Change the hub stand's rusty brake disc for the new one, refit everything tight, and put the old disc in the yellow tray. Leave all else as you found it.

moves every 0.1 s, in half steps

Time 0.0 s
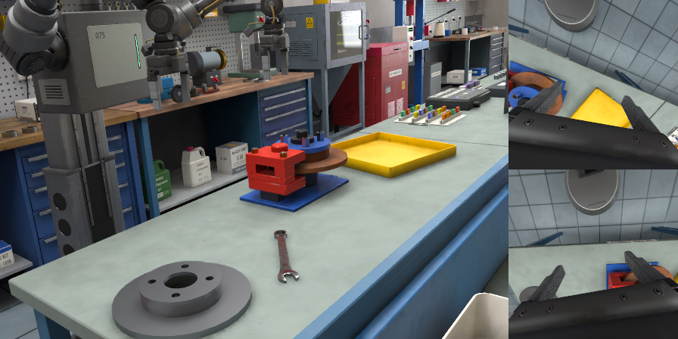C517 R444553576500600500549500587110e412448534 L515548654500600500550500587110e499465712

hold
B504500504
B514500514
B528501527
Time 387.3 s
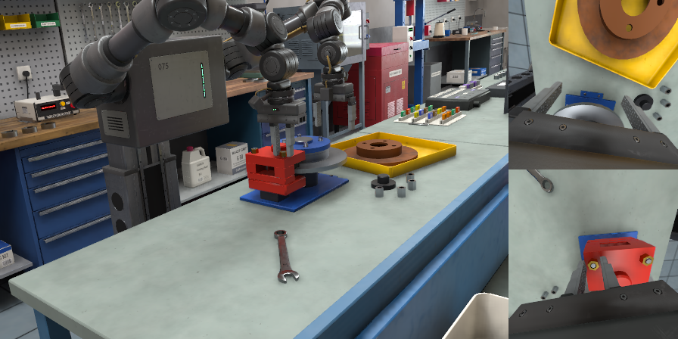C517 R513583547500600500410500544026e464490516 L555584618500600500572500431110e565497676

R500498500500390500500
R500500500500388500500e496478518
R500500500500388500500
R498500499500390500500e495476519
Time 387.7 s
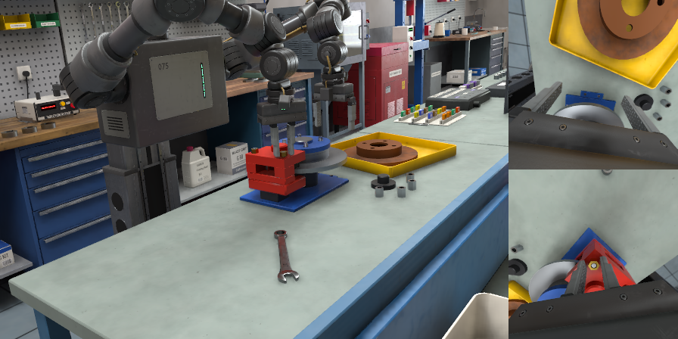C517 R513583547500600500407500463026e464485520 L555584618500600500572500431110e565497676

R498500499502388501500
R500498500502388501500
R502500501501388498500e496478522
R500500500501390498500
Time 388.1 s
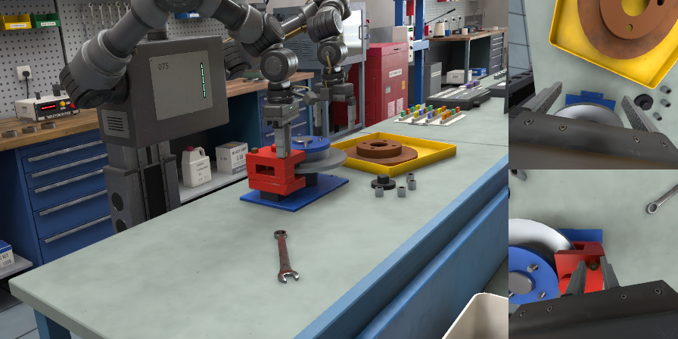C517 R513583547500600500466500406026e463480525 L555584618500600500572500431110e565497676

R497500500500390500500e497488513
R500498500500388500500
R500500500500388500500e501502496
R500500500501388498500
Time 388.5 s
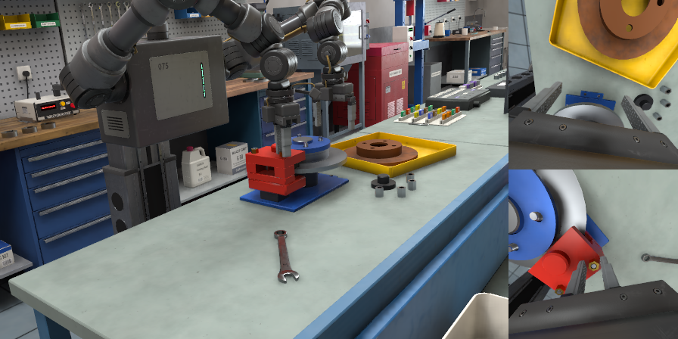C517 R513583547500600500547500412026e463479527 L555584618500600500572500431110e565497676

R498500499502388501500e499502494
R498500499500390500500
R500500500500390500500e498502499
R500498500500388500500
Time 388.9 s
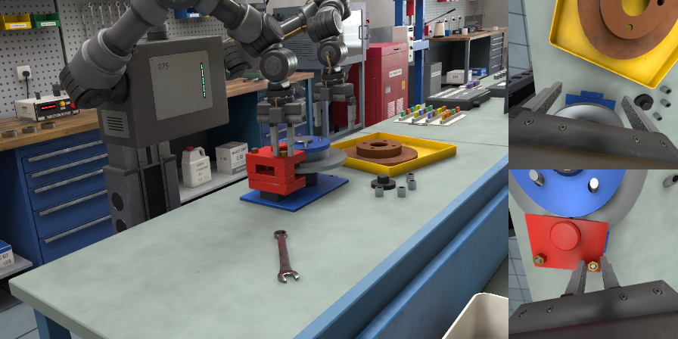C517 R513583547500600500597500475026e463479527 L555584618500600500572500431110e565497676

R500500500500390500500e500502497
R500500500500400500500
R498500499500414500500
R498498499500448500500
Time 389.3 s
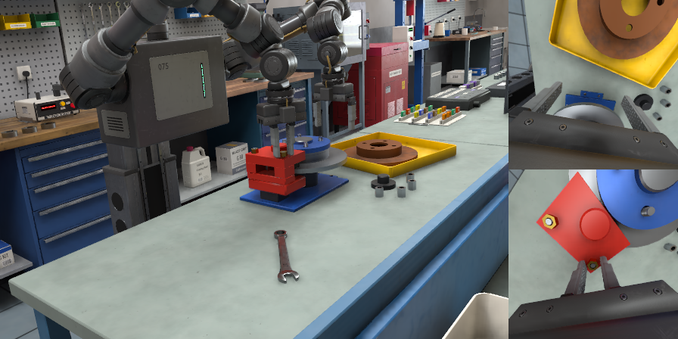C517 R513583547500600500591500542026e462478528 L555584618500600500572500431110e565497676

R500498500500482500500
hold
R500502500500500500483
hold
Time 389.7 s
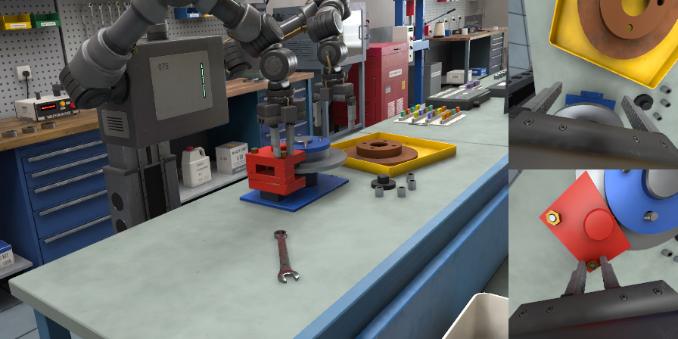C517 R513583547500600500589500545024e462477528 L555584618500600500572500431110e565497676

hold
hold
hold
hold
R500498500500536500493
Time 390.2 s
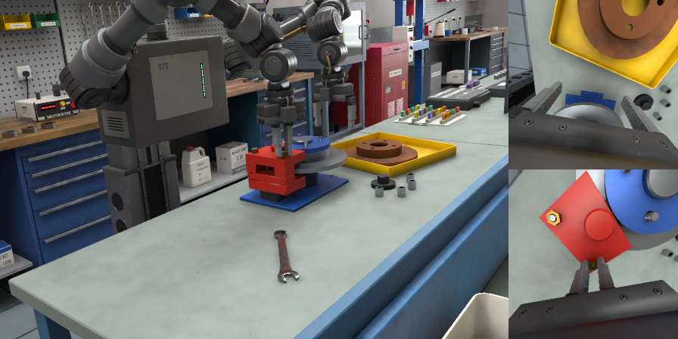C517 R513583547500600500591500542016e462478528 L555584618500600500572500431110e565497676

R500500500500572500500
R500500500500594500500
R500500500500604500500
R502500501500610500500
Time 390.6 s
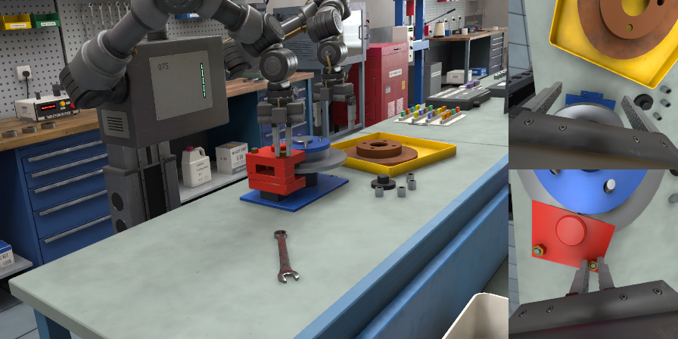C517 R513583547500600500596500472016e463481524 L555584618500600500572500431110e565497676

R502500501500612500500
R502500501500610500500e502518481
R502500501500610500500
R502500501500610500500
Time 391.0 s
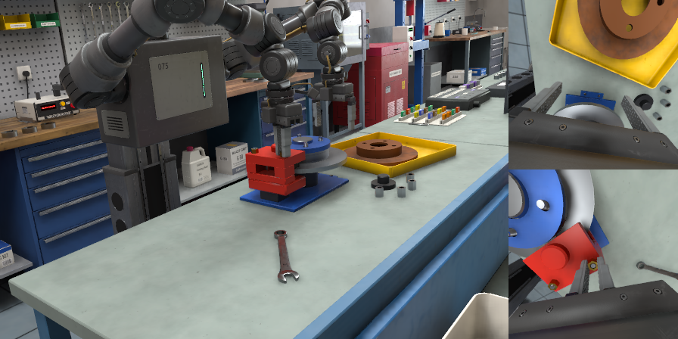C517 R513583547500600500544500410016e464486519 L555584618500600500572500431110e565497676

R502500501500612500500
R502500501500612500500e503518487
R500500500500610500500
R500500500500612500500
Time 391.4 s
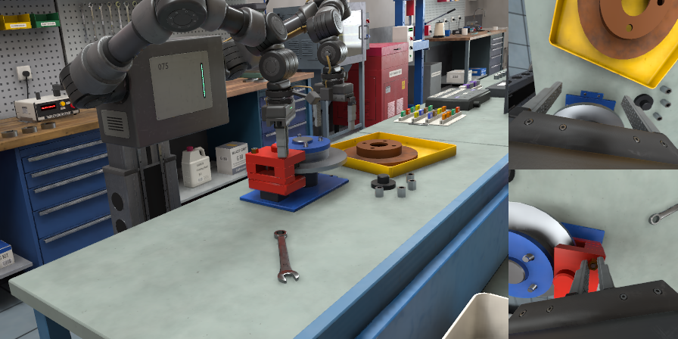C517 R513584547500600500463500407016e464490516 L555584618500600500572500431110e565497676

R500500500500612500500
R500500500500612500500
R500500500499612502500e505518494
R500500500499610502500e502498504
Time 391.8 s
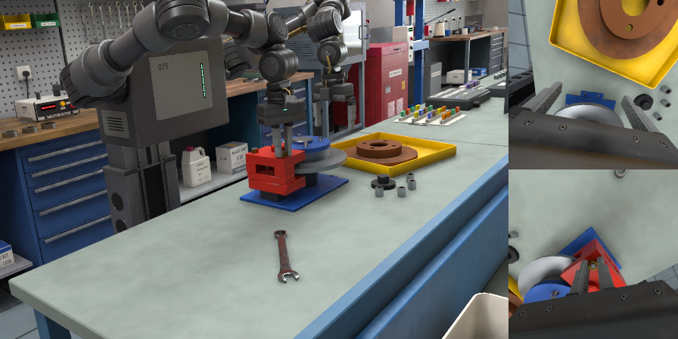C517 R513584547500600501406500466016e465495513 L555584618500600500572500431110e565497676

R500500500499610502500
R500500500499612502500e500498503
R500500500499612502500e499494504
R500500500499610502500e502500501
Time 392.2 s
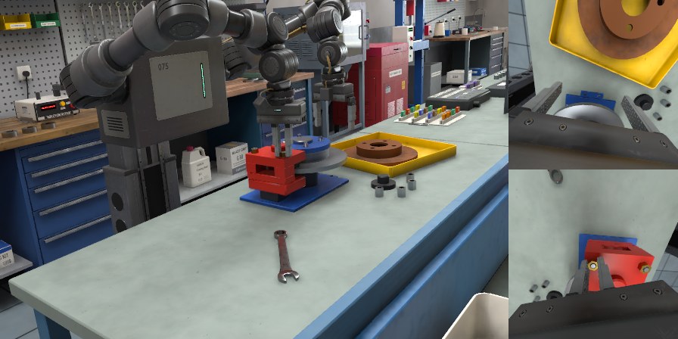C517 R513584547500600500412500547016e465495513 L555584618500600500572500431110e565497676

R500500500499610502500e500496503
R500500500500610500500
R500500500500608500500e500502500
R500498500499600502500e499494504
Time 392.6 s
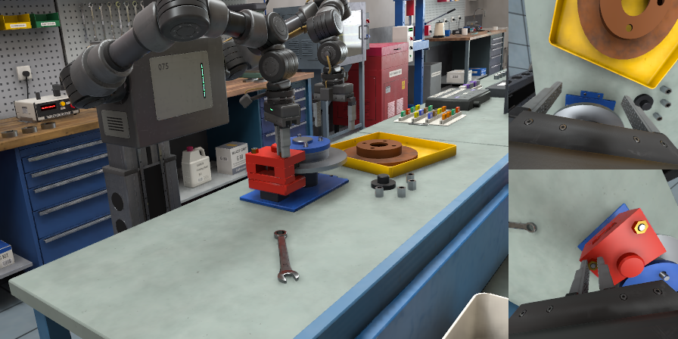C517 R513584547500600500473500596016e465495513 L555584618500600500572500431110e565497676

R500498500499584502510
R500498500500550500500
hold
hold
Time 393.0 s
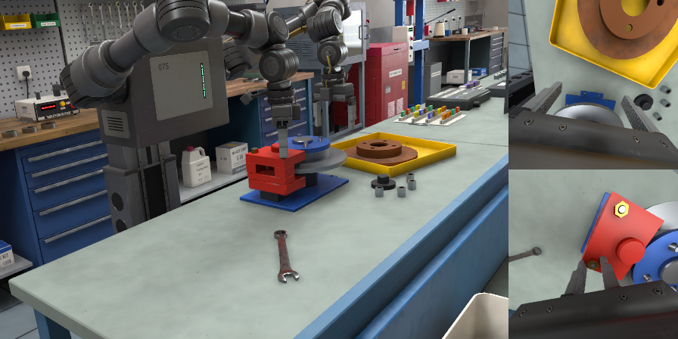C517 R513583547500600500504500600026e465496513 L555584618500600500572500431110e565497676

R497500500500492500500
R500500500500464500500
R500500500500430500500e499482512
R500500500500406500500
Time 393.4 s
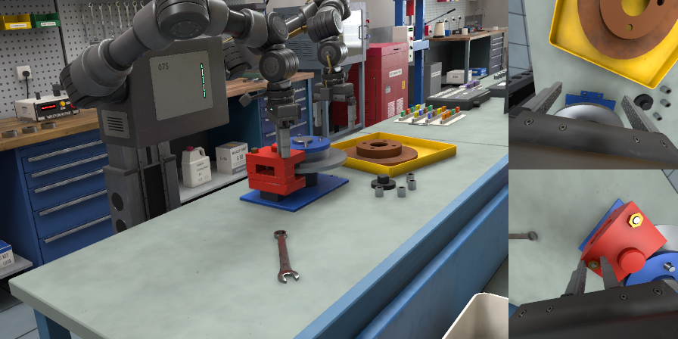C517 R513584547500600500468500595026e465494514 L555584618500600500572500431110e565497676

R499500502500394500500
R500500500500390500500e496476515
R498500499500388500500
R500498500500390500500
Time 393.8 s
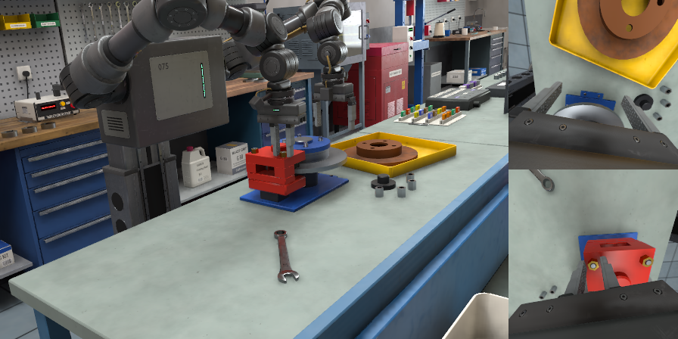C517 R513584547500600500409500541026e464489517 L555584618500600500572500431110e565497676

R500500500500388500500
R500500500501390498500e496476518
R500500500501388498500
R498498499500390500500
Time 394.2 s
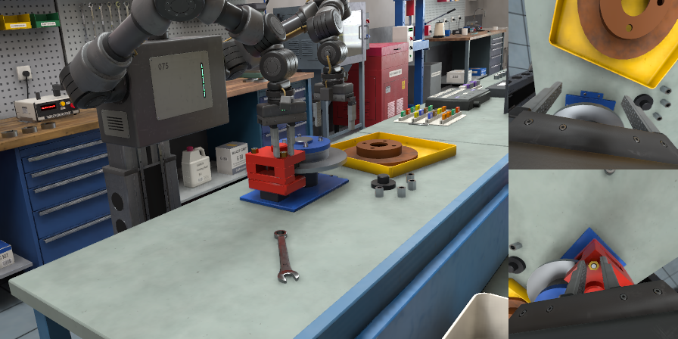C517 R513584547500600500408500460026e463485520 L555584618500600500572500431110e565497676

R498500499500390500500
R500500500500388500500e497478523
R500500500500390500500
R500498500501388498500
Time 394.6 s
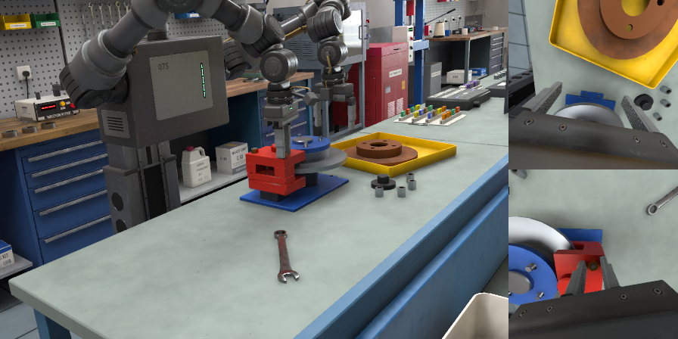C517 R513584547500600500468500405026e463481525 L555584618500600500572500431110e565497676

R500498500501388498500e498490509
R500500500500388500500
R500500500500388500500e502500501
R500500500500390500500e501504496
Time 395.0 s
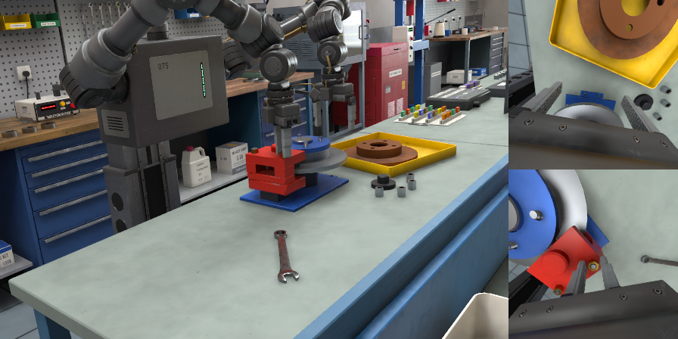C517 R513583547500600500549500413026e463479527 L555584618500600500572500431110e565497676

R500500500500390500500e499504494
R498500499500388500500
R498500499502388501500e500500500
R499498502500390500500
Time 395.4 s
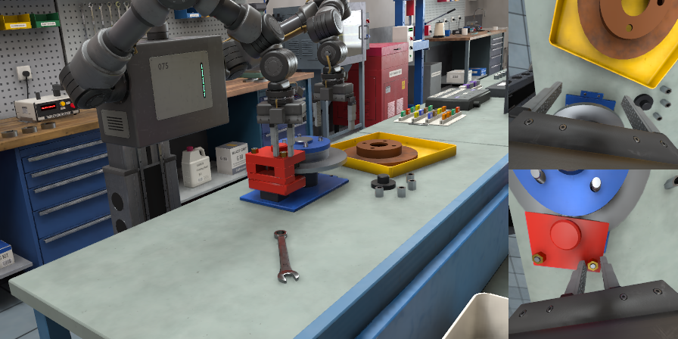C517 R513584547500600500597500477026e463479526 L555584618500600500572500431110e565497676

R500500500500390500500e500502497
R500500500500398500500
R500500500500414500500
R498500499500448500500
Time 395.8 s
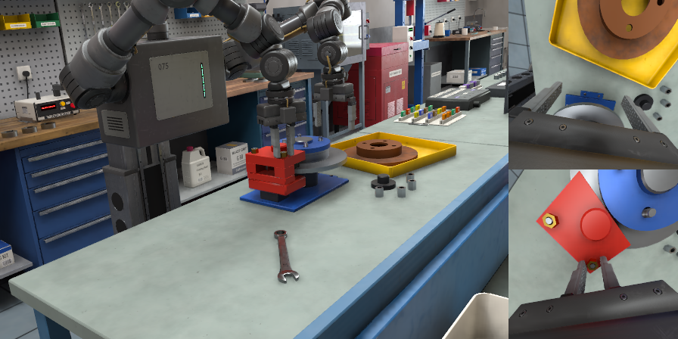C517 R513584547500600500590500544026e463478528 L555584618500600500572500431110e565497676

hold
hold
R500500500500500500483
hold
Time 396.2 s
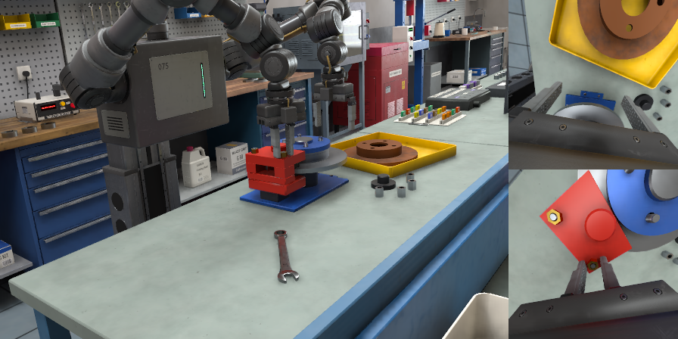C517 R513584547500600500588500547022e463478528 L555584618500600500572500431110e565497676

hold
hold
hold
hold
R500498500500522500500
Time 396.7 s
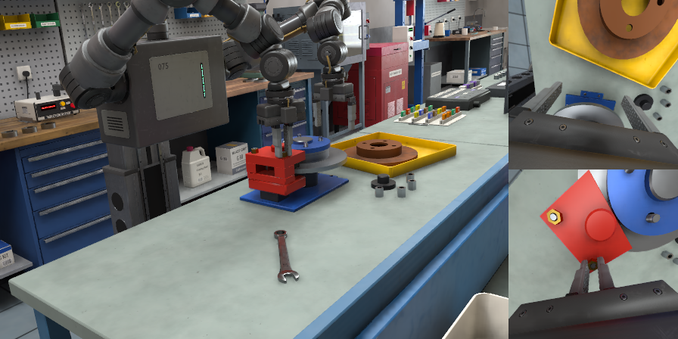C517 R513584547500600500589500546016e463478528 L555584618500600500572500431110e565497676

R500498500500548500500
R500498500500576500500
R500498500500598500500
R500498500500610500500
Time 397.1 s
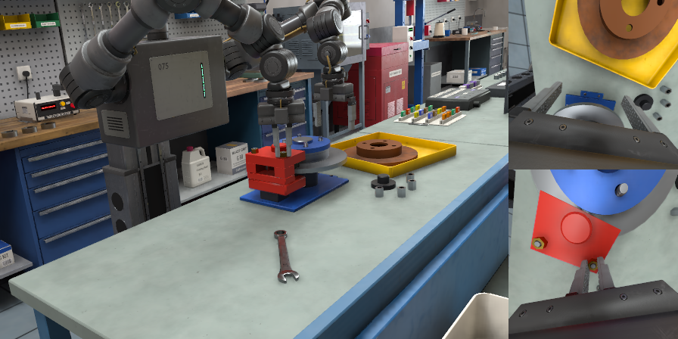C517 R513584547500600500599500486016e463481524 L555584618500600500572500431110e565497676

R502498501500612500500
R502498501500612500500e502518484
R502498501500612500500
R502498501500610500500
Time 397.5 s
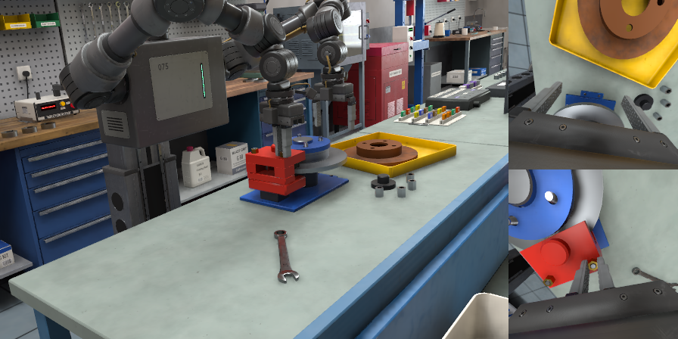C517 R513584547500600500556500417016e463485520 L555584618500600500572500431110e565497676

R502498501500610500500
R502498501500612500500
R500498500500612500500e503518487
R500498500500610500500
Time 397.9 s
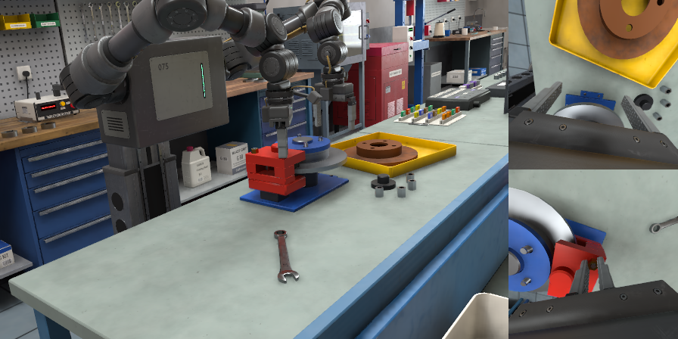C517 R513584547500600500476500403016e464490516 L555584618500600500572500431110e565497676

R500498500500610500500
R500498500500612500500
R500498500500612500500
R500498500499612502500e504510495
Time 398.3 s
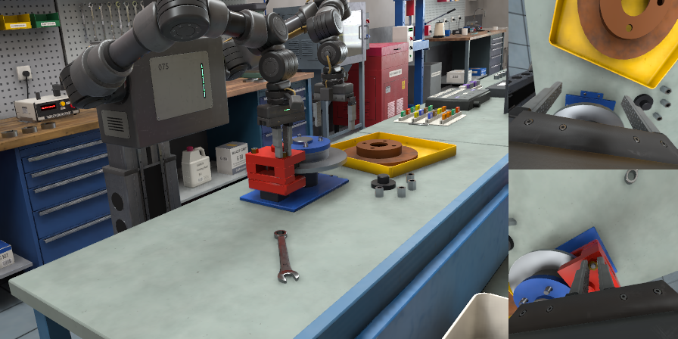C517 R513584547500600500412500452016e465495513 L555584618500600500572500431110e565497676

R500498500499612502500e502496504
R500498500499612502500
R500498500499612502500e499494504
R500498500500610500500
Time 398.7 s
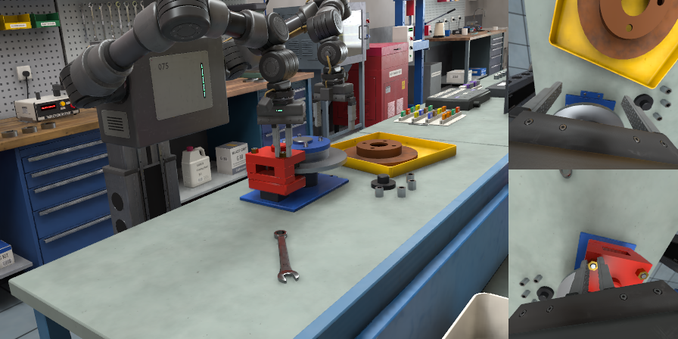C517 R513584547500600501406500533016e465495513 L555584618500600500572500431110e565497676

R500498500498608499500e501504498
R500498500499586502500e501492506
R500498500499564502500e499488507
R500498500500554500500
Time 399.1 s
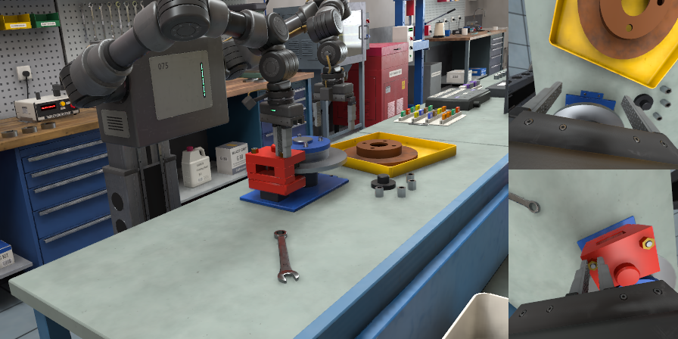C517 R513584547500600500441500581016e465495513 L555584618500600500572500431110e565497676

R500498500500554500500
R500498500500556500500e500500500
R500498500500554500500e498486509
R500498500500534500500
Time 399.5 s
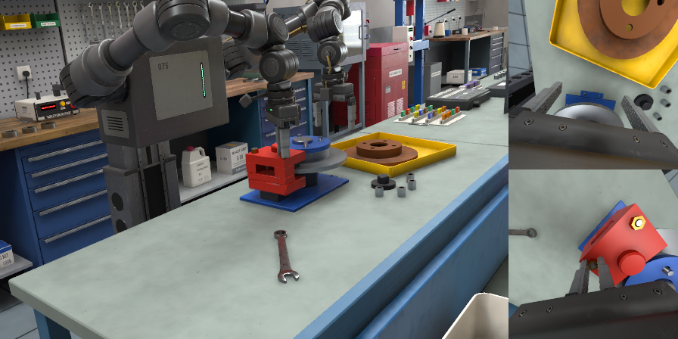C517 R513584547500600500475500597017e465495513 L555584618500600500572500431110e565497676

hold
R500498500500504500500
hold
R500498500500502500515
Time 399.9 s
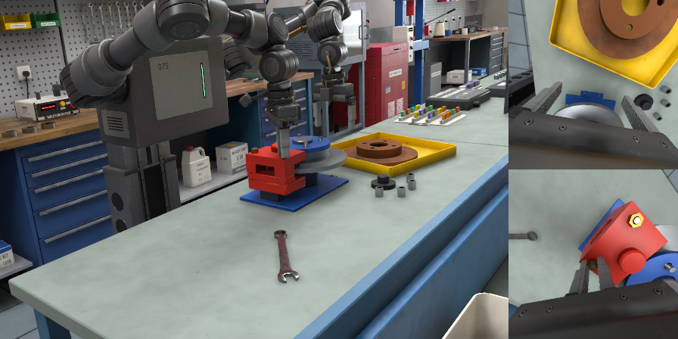C517 R513584547500600500477500597017e465495514 L555584618500600500572500431110e565497676

hold
hold
hold
hold
hold
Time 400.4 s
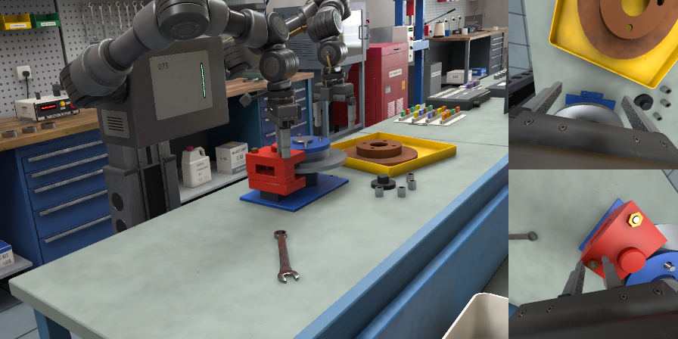C517 R513584547500600500478500598032e465494514 L555584618500600500572500431110e565497676

R497488500 L503492490500496500460
R497474500 L507482475500492500460
R494462495 L513470451500484500460
R487460487 L517464430500476500460e486462436
